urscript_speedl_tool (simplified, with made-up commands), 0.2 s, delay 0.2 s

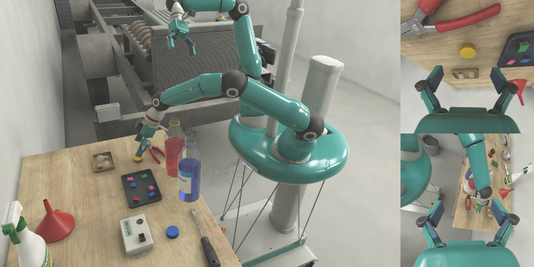R -60 351 1103, 18 65 -74, -75 -39 -53, 96. L -239 696 922, -45 89 -9, 20 0 -98, 96. Camera 759, 2 56 83, 100 -3 0

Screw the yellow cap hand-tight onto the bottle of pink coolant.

right: speedl(in_tool([0.000, 0.000, 0.000, 0.00, 0.00, 0.00]), a=5)
right: rq_move(0)
left: speedl(in_tool([0.014, 0.002, 0.017, 0.00, 0.00, 0.00]), a=5)
left: rq_move(96)
